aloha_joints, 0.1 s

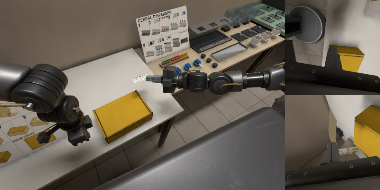R joints 44 70 -82 124 10 -7 -9, 500 -229 207, 66 71 -25, -43 8 -90, 0. L joints 101 10 -112 130 -68 -4 118, 364 97 162, 0 0 -100, 100 2 0, 0. Torso joints 771. Base. Camera 116 -30 677, 53 -23 -81, -40 -92 0
[1.762, 0.176, -1.950, 2.265, -1.186, -0.071, 2.055, 0.00, 0.775, 1.222, -1.426, 2.160, 0.174, -0.113, -0.152, 0.00, 0.771, 0.000, 0.000, 0.000]

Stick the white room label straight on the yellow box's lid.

[1.763, 0.175, -1.950, 2.266, -1.187, -0.071, 2.057, 0.00, 0.775, 1.216, -1.428, 2.166, 0.165, -0.110, -0.155, 0.00, 0.771, 0.000, 0.000, 0.000]
